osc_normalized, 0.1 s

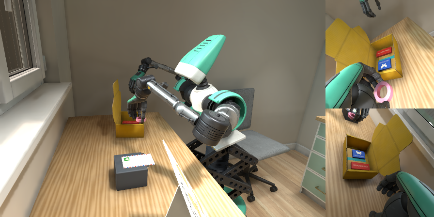R 405 -369 179, -1 0 -100, 77 64 -1, 47, tips 15 16 124, 21 78 125, 4 78 126, -12 78 122, -27 80 110. L 474 51 148, -2 2 -100, -19 98 2, 38, tips 15 -19 124, 22 -73 126, 4 -71 125, -12 -65 122, -27 -67 109. Base. Camera 654 950 495, -29 -90 -31, -95 30 5

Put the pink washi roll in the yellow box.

[0.000, 0.000, 0.000, 0.000, 0.000, 0.000, 0.04, 0.000, 0.000, 0.000, 0.000, 0.000, 0.000, 0.000, 0.000, 0.000, 0.000, 0.000, 0.000, 0.000, 0.000, 0.000, 0.026, -0.140, -0.029, -0.006, -0.005, 0.012, 0.51, 0.000, 0.000, 0.000, 0.000, 0.000, 0.000, 0.000, 0.000, 0.000, 0.000, 0.000, 0.000, 0.000, 0.000, 0.000, 0.000, 0.000, 0.000]
